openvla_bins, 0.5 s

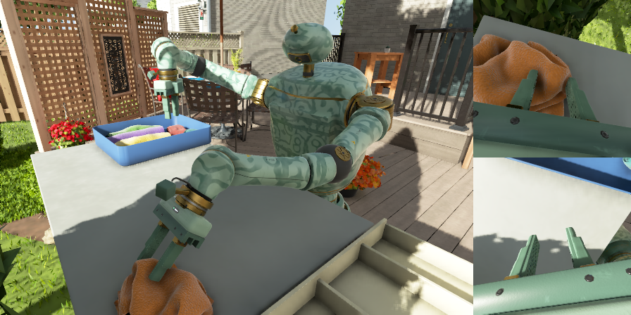R -233 -157 983, 1 93 37, 36 -35 86, 40. L -153 193 491, -54 83 -13, -64 -31 71, 42. Base. Camera 1232, 1 -92 -39

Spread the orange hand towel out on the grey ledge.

128 128 128 128 128 128 92 129 129 127 128 129 128 51 128 128 128
